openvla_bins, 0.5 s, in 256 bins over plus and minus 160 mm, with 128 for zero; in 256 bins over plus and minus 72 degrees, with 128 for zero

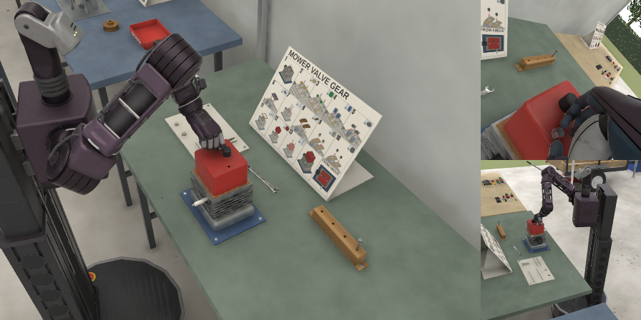R -78 -35 1277, 0 72 70, 75 46 -48, 9, tips 14 24 90, 15 55 91, 5 36 62, -8 34 56, -18 33 50. Base. Camera 1080, 1 -71 -70

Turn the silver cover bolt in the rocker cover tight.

130 129 128 129 90 91 21 129 132 128 129 121 128 128 128 128 128 128 128 128 128 128 128 128 128
